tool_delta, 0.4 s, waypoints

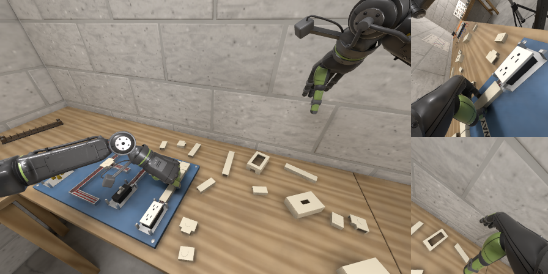R 295 178 415, 0 100 1, 34 -1 94, 96, tips 15 -12 123, 21 106 124, 4 106 125, -13 107 122, -28 104 102. L -114 462 344, 16 95 27, -92 4 39, 9, tips 14 -29 123, 15 -63 125, 7 -45 63, -10 -43 56, -22 -42 51. Base. Camera 491, 0 59 80, 100 0 0

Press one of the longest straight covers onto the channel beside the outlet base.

R501502501500500500500 L502499505500502501491t504469487i506531485m500500500r500500500l501501500 B500500500
